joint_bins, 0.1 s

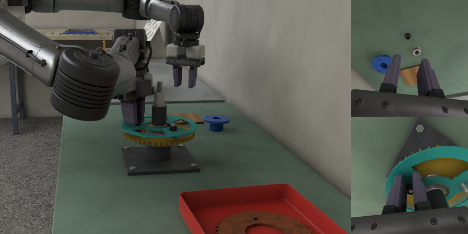R joints 65 40 -79 126 68 -99 125, 397 -138 111, 5 -5 -100, 67 74 0, 14. L joints 87 21 -93 92 87 -86 -41, 534 45 162, 0 0 -100, -93 38 0, 30. Torso joints 371. Base. Camera 419 -1238 418, 7 96 -27, 100 -6 3

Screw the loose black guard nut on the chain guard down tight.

128 127 128 128 128 127 133 79 128 128 128 128 128 128 128 81 128 128 128 128
